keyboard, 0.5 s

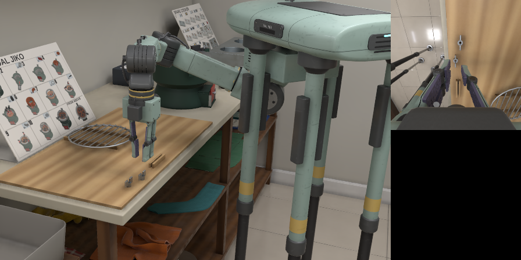R -124 516 1219, 0 100 0, -93 0 37, 24. Base. Camera 606, 1 35 94, 100 -3 0

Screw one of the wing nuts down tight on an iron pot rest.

> f28 q1
